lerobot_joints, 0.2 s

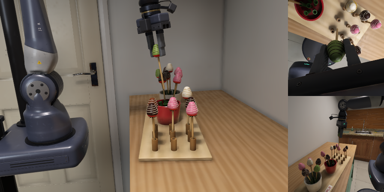R joints -1 9 86 -2 78 -34, 446 -1 308, 13 -3 -99, 56 -82 9, 32. Torso joints 526. Base. Camera 283 -774 371, 13 96 -26, 99 -15 -5
{"j1.pos": -0.6, "j2.pos": 8.5, "j3.pos": 85.9, "j4.pos": -1.5, "j5.pos": 78.0, "j6.pos": -33.6, "grip.pos": 29, "t1.pos": 526.4, "forward.pos": 0.0, "left.pos": 0.0, "turn_left.pos": 0.0}

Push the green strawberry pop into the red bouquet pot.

{"j1.pos": -9.0, "j2.pos": 7.3, "j3.pos": 90.6, "j4.pos": -3.8, "j5.pos": 71.9, "j6.pos": -24.6, "grip.pos": 27, "t1.pos": 526.4, "forward.pos": -0.1, "left.pos": -0.2, "turn_left.pos": 0.0}
